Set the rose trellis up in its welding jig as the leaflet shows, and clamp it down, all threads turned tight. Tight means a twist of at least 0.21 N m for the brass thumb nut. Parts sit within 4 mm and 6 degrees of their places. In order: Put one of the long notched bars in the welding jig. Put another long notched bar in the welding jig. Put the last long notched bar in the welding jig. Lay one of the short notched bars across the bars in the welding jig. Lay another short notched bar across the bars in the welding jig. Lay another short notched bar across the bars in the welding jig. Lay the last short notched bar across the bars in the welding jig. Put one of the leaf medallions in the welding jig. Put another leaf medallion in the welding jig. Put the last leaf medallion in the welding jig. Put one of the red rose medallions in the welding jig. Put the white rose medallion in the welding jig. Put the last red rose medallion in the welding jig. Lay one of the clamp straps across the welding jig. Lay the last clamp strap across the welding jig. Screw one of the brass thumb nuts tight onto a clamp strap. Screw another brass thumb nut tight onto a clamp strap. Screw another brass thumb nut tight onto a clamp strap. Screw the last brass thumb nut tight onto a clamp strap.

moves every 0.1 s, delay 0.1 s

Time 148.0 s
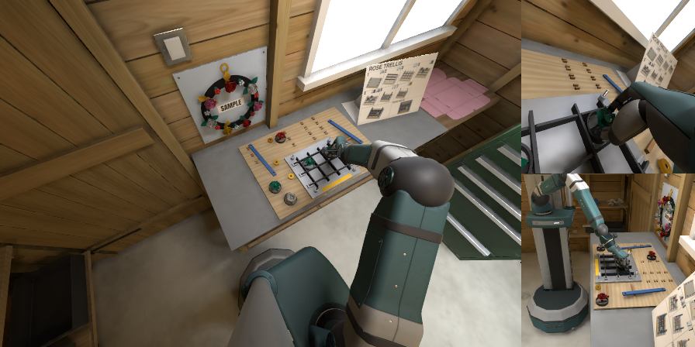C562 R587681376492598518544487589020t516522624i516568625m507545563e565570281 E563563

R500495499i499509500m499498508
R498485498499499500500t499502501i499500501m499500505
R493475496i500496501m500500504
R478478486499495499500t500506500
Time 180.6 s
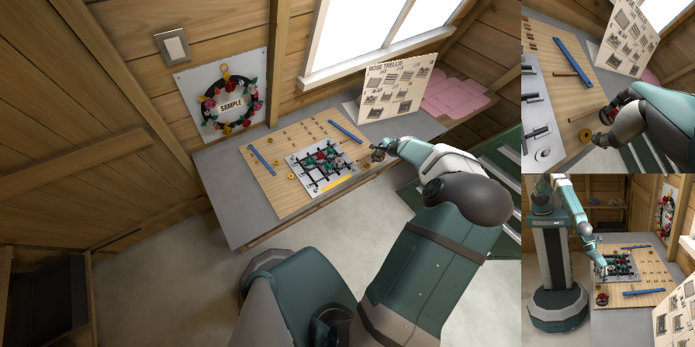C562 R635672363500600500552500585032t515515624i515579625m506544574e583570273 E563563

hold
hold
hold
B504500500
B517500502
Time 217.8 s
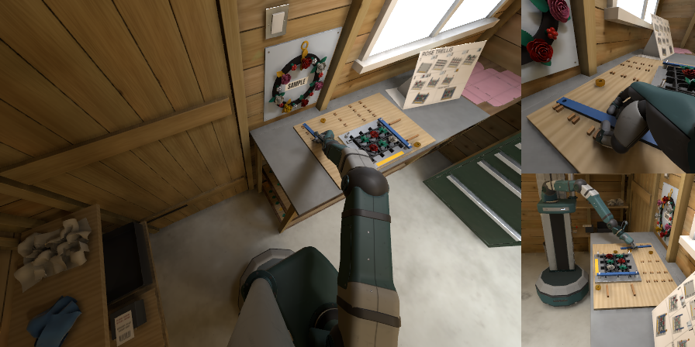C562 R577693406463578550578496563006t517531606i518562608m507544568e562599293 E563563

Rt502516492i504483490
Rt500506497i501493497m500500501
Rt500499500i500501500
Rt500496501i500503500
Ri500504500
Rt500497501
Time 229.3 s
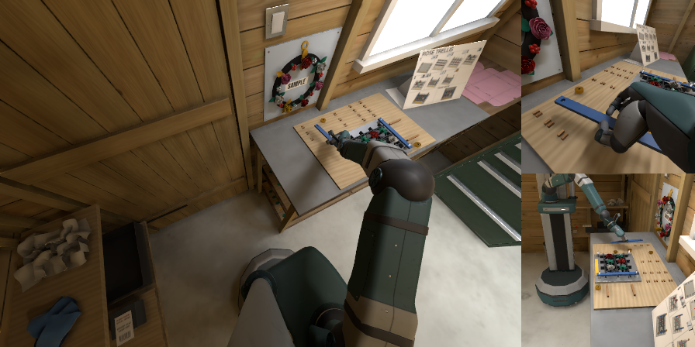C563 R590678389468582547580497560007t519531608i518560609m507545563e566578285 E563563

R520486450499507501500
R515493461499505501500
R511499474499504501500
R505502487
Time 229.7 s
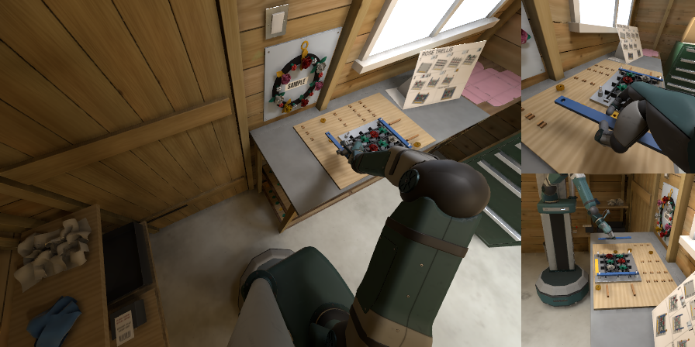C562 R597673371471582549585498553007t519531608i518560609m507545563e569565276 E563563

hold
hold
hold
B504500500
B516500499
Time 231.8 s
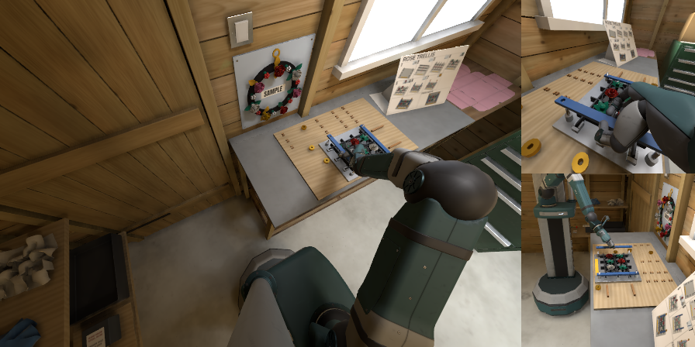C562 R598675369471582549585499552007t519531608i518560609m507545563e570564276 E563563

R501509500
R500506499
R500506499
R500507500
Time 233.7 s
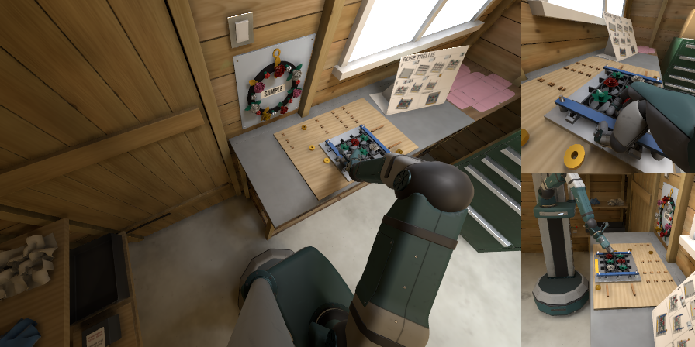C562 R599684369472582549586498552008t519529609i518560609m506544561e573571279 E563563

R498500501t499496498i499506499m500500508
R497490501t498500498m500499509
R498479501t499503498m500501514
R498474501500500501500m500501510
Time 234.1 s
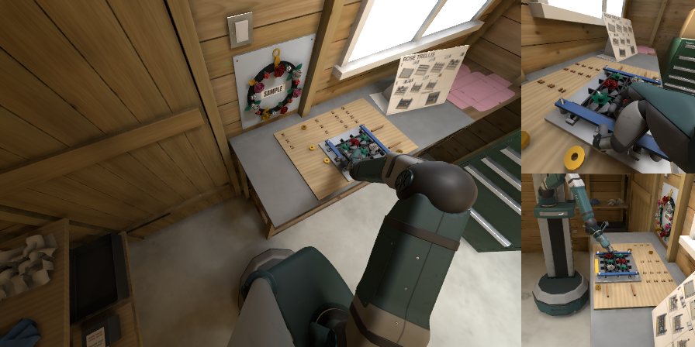C563 R599682369471582550586499552015t518525607i517567608m506543568e572570278 E563563

R497476500m500501505
R498485500m500501500
Rm500500499
Rm500500499
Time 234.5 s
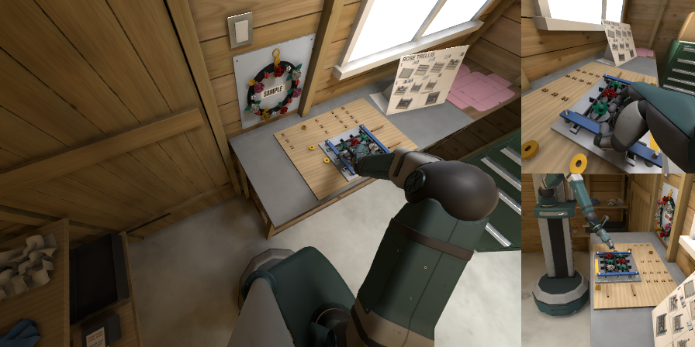C562 R599674369471582550586499551014t518527607i517567608m506544575e570564275 E563563

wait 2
R500499500
hold
R500499501
hold
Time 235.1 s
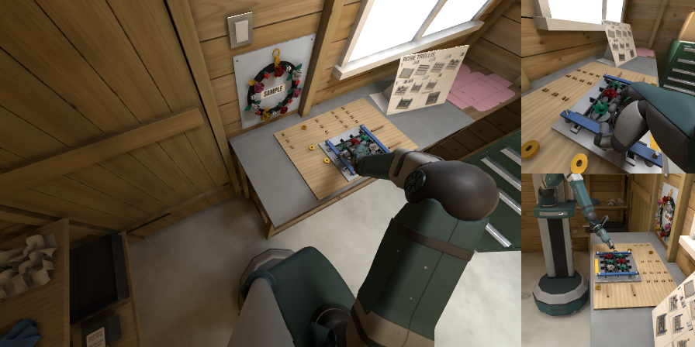C562 R599674369471582549586499551013t518527607i517567608m506544574e570563275 E563563

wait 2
Rt500499501i500501502m500500501
Rt500494508i499509510m499501510
Rt500480517i500523517m498513534
Rt500469516i504532514m499543548
Rt498469508i506525506m501558539
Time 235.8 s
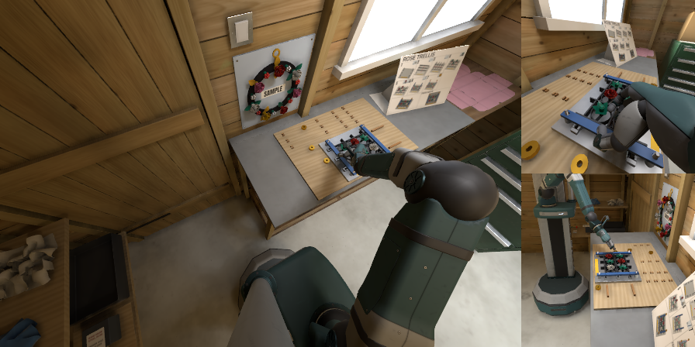C562 R599673369471582549586499552025t518521615i516577619m506544587e570563275 E563563

Rt498479501i506512500m502550518
Ri504506499m502527502
Rt499496499m501510499
hold
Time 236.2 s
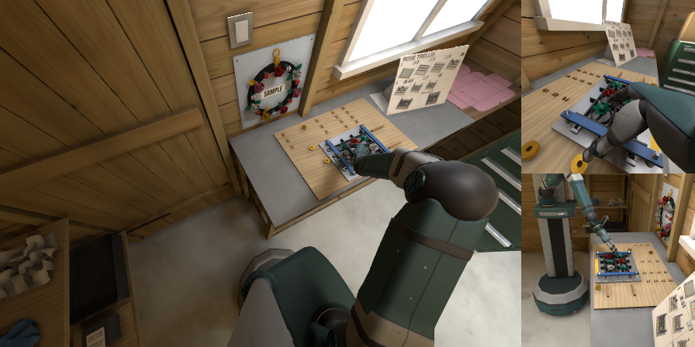C562 R599673369471582549586499552096t516489623i523603625m506602626e570563275 E563563

Rm500502500
hold
Rt500504501i500497501m500497500
R497496502499498498500t500517501i500486501m500488500
R492490505497494496500m500488500
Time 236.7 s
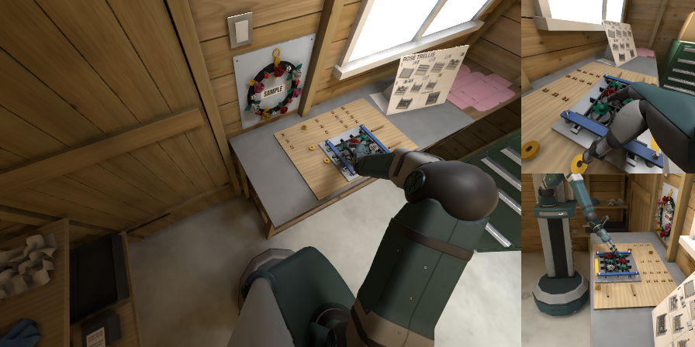C562 R598673369471582549586499552096t516490623i524604625m507605625e570563275 E563563

R483489510493488492500t500513500i500489500m500488500
R476493515491482489500t499512500i500490500m500488500
R471498517489479486500t499513500i500489500m500488500
R469499518489477486500t500508500i500489500m500488500
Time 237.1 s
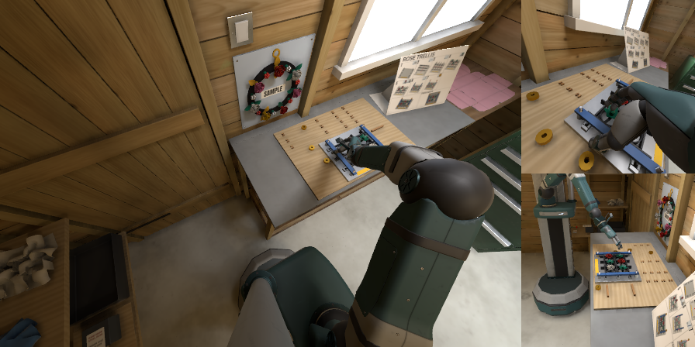C562 R591670373474590535574495567064t515509624i524587626m507588625e567562275 E563563

R467498518490477486500t500505500i500491500m500490500
R467498519490476486500t500503500i500495500m500495500
R468499518490476486500i500497500m500496500
R468500518491476487500t500504499i500497499m500497499
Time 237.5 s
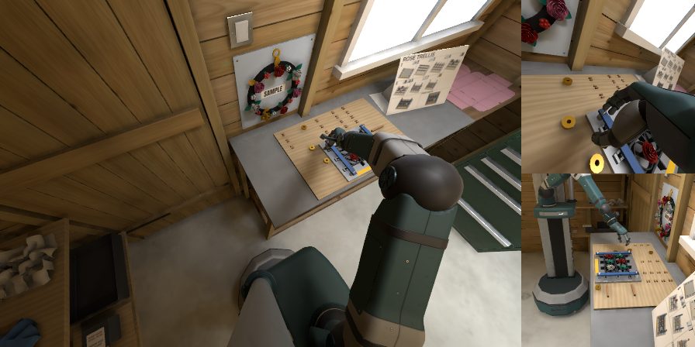C562 R579670380485598513546495589046t515516624i524577626m507578625e562565279 E563563

R470503516493478488500t500499500i500499500m500499500
R473509514494480490500t501500500
R482516509496487493500t500499500
R491521504
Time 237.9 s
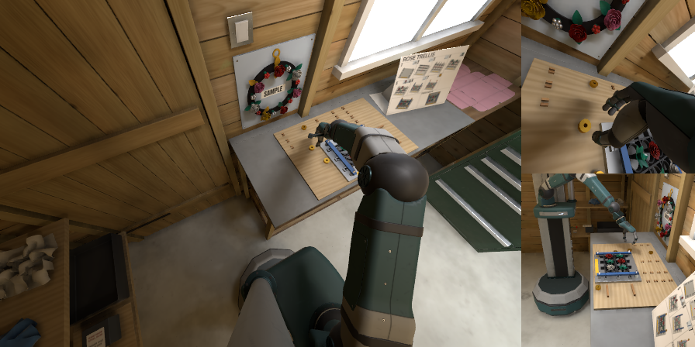C562 R568673386499600500517500599043t515517624i524576626m507576625e556570283 E563563

R498516501
R500508500500500500500
R500501500
hold
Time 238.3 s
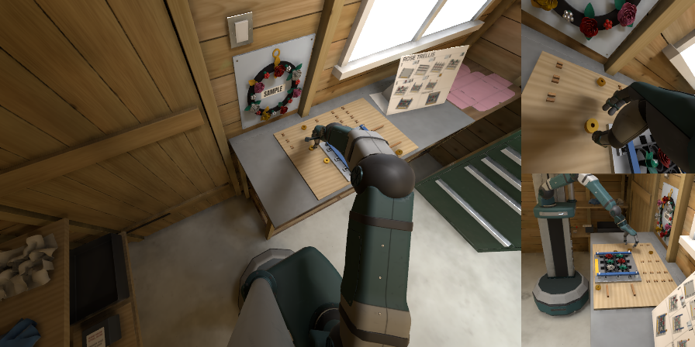C562 R567678386501600499514500599043t515518624i524576626m507576625e556575286 E563563

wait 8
R500501500
R499507500
R498515500
R498519500
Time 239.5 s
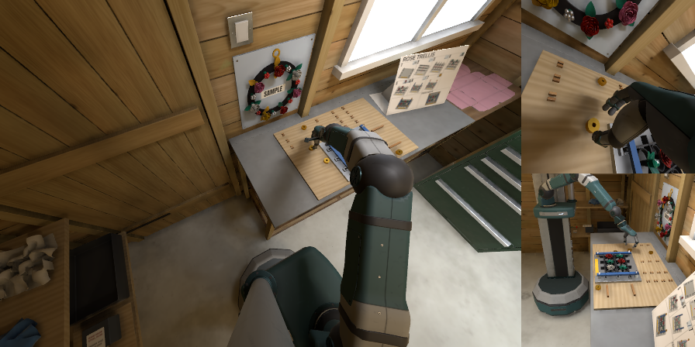C562 R567680386500600500514500599043t515518624i524576626m507576625e556576286 E563563

R499518500
R500515499
R500512499
R500507500
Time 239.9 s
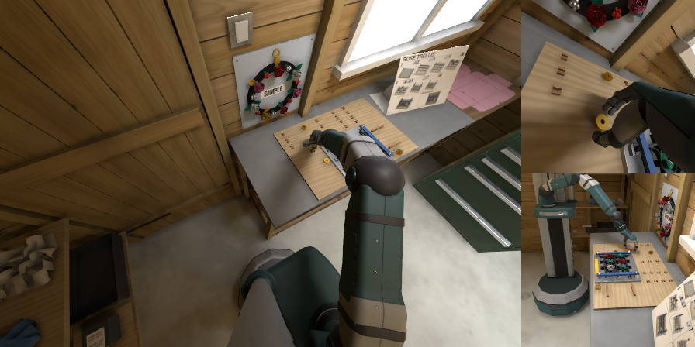C562 R566687386500600499514500599043t515518624i524576626m507576625e556580288 E563563

hold
R500500500
Rt500505501i500494500m500495500
hold
Ri500494500m500495500
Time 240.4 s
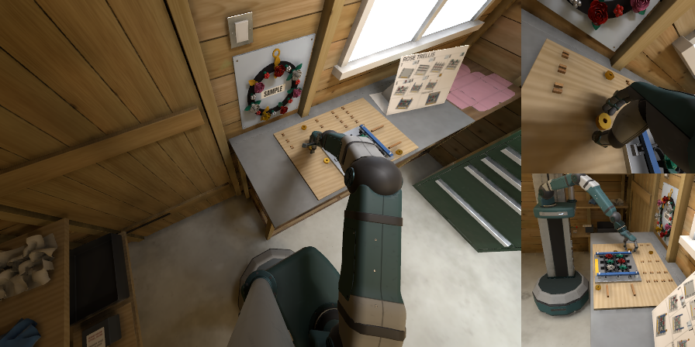C562 R566689386500600500514500599042t515518624i524575626m507576625e556581289 E563563

Rt500505500i500494500m500495500
Rt500506500i500494500m500495500
Rt500506500i500494500m500495500
Rt500506500i500494500m500495500
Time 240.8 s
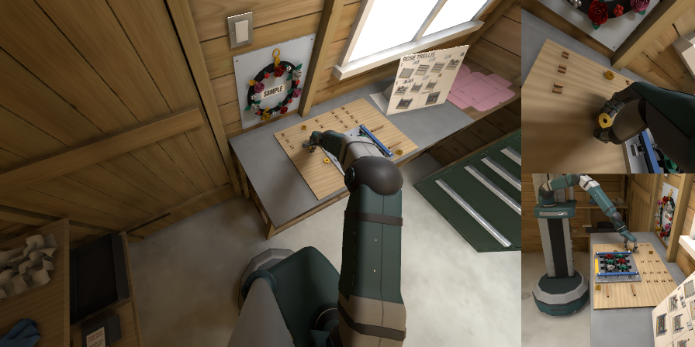C562 R566689386500600500514500599028t515524625i524567626m506569625e556581289 E563563

Rt500500499i500498499m500495500
Rt500505499i500496499m500499500
Rt501513497i499493498m500496498
Rt502521494i499491497m500494497
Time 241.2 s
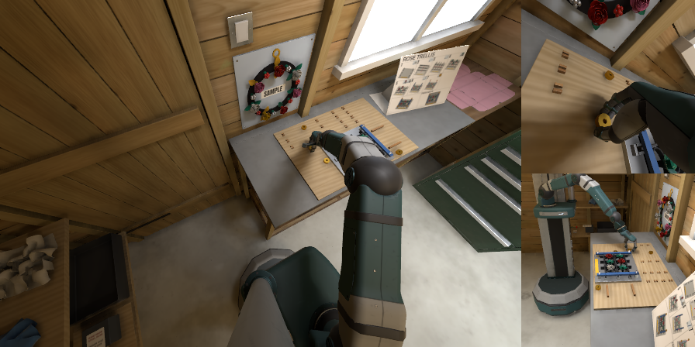C562 R566689386500600500514500599024t515525625i524564626m507565626e556581289 E563563

Rt502517495i499492497m500494497
Ri498491498
Rt502515496m499493497
hold
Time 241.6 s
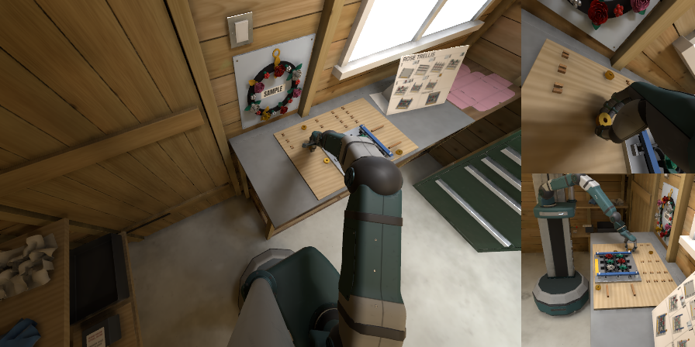C562 R566689386500600500514500599022t515528624i525564626m507565625e556581289 E563563

hold
hold
hold
hold
hold
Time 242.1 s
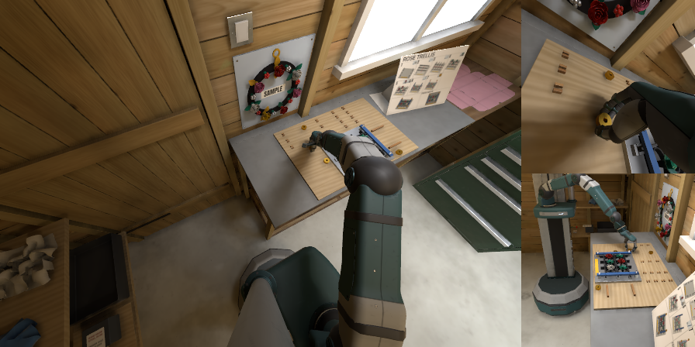C562 R566689386500600500514500599022t515528624i524564626m506565625e556581289 E563563

hold
R500501499
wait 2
R503489497t502516496i499489497m500493498
R508479492500501500500
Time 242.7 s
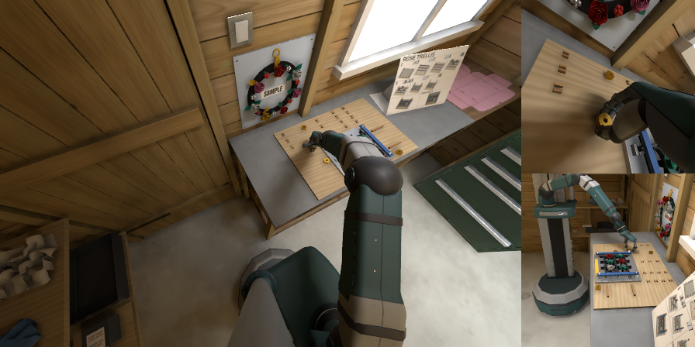C562 R566689386500600500514500599022t515528624i524564626m506565625e556581289 E563563

R520477482500504500500t502517495i498489496
R531483471500506500500t502518495i498489496m500493497
R537487466500508500500t502520494i498488496m500492497
R539488464500508500500t502521494m500491497
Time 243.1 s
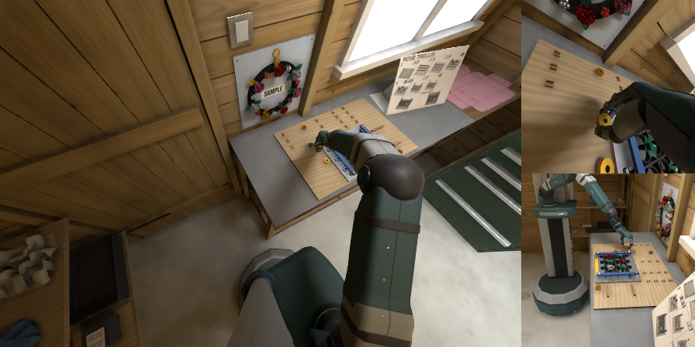C562 R574681379500600500519500598021t515527624i524563626m506565625e559572284 E563563

R539489464500508500500
R540489464499508500500
R540488464499509500500
R540488464500509500500
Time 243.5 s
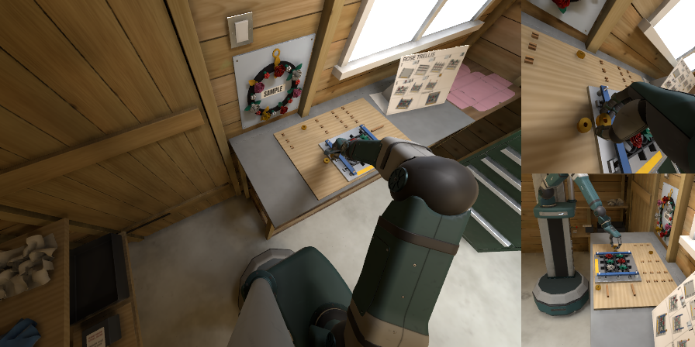C562 R589677365500600500530500595021t514528625i525563626m506565625e565562276 E563563

R538489465500509500500
R536490467499508500500
R528496475499507500500
R519502483t504521493
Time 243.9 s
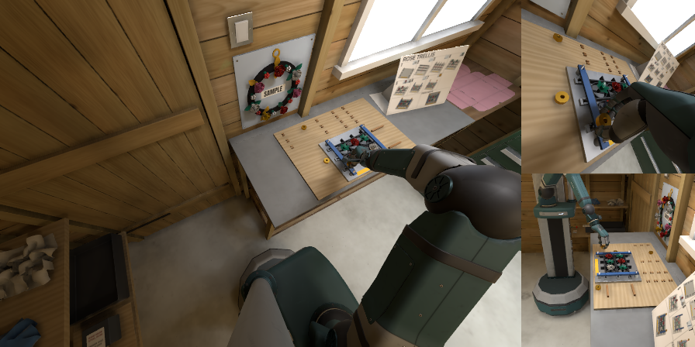C562 R604672351500600501542500591021t514528625i525563626m506565625e570555268 E563563

R510503492500502500500
hold
hold
hold
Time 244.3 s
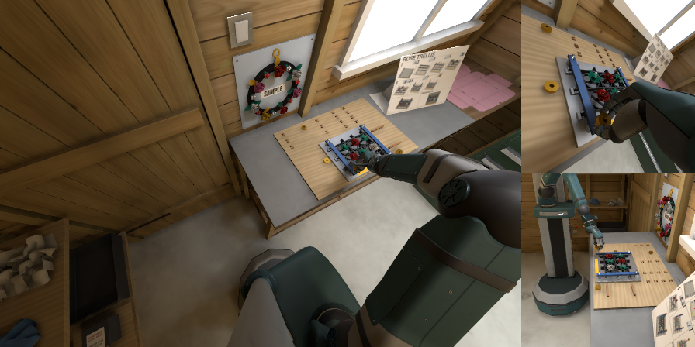C562 R609673346500600500546500589021t516528624i525563626m506565625e573554266 E563563

hold
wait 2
R500505499501500499500
R501509499502500499500
R501510500
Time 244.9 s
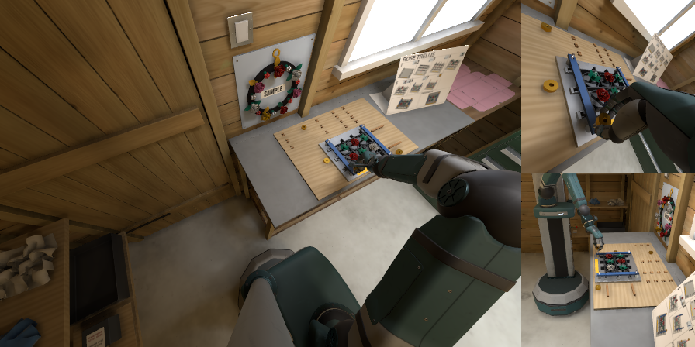C562 R609674346500600501545499589021t516528624i525563626m506565625e573555266 E563563

R500508500
R500507500501500500500
R500506500t503521494i497487495
R500504500
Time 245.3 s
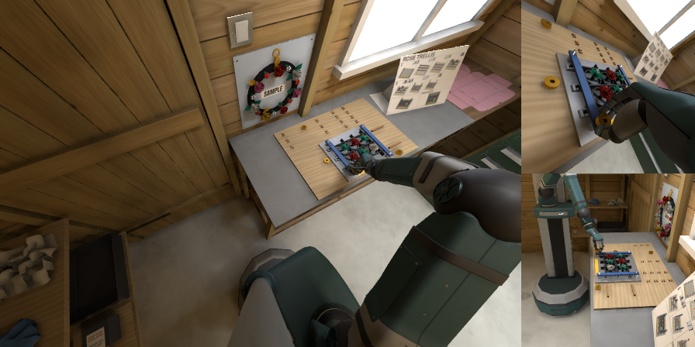C562 R609677346501600503546497589021t516528624i525563626m506565625e574557268 E563563

hold
hold
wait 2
R502501499506514509500
R503501498513528517500
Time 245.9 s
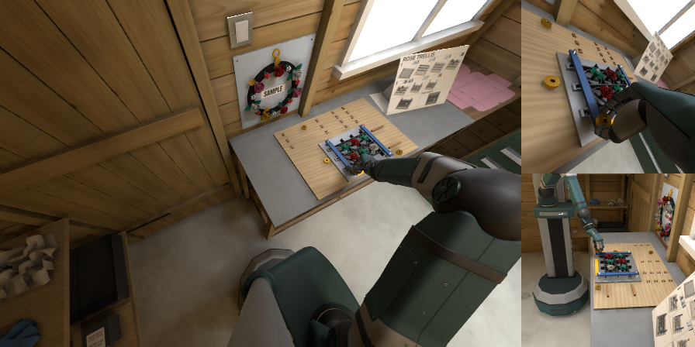C562 R609678346500600503547497588021t516528625i524563625m506564625e574557268 E563563

R504501497517534522500
R503502497517532521500t502516496i498491498m500494498
R502502498511520513500t501506499i499497499m500498499
R501501499t500499500i500501500m500501500
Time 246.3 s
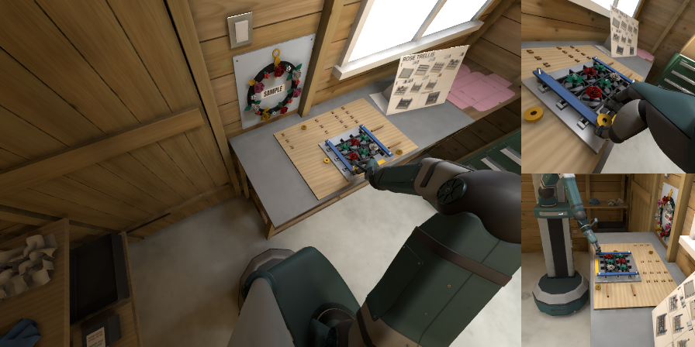C562 R609678346479593530581499559022t515527625i524563626m506564625e575557268 E563563

R500501500499500500500t501497500i500503500m500503501
R500501501497497499500t501496500i500505500m500505501
R500500501496495497500t501491499i500512499m500512500
R499498503495491494500t500493500i500510500m500510500
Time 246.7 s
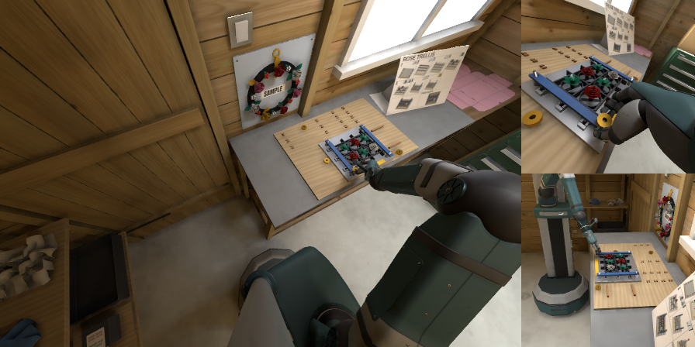C562 R610678346479593529581500559029t515523625i524567626m506568626e576558268 E563563

R496494511497483486500t500496500i500506500m500506500
R494492521499475478500m500501500
R496493526501473472500m500499500
R501494526503476472500
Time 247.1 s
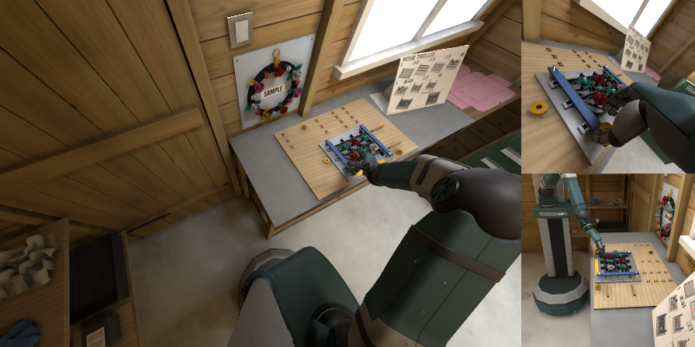C562 R609676352495598521561486578044t516517625i524575626m506576625e574558269 E563563

R512496518503486481500t499503499
R520499508501497492500t497503499
R521500494501503498500t494503499
R515500483501504500500t495501500
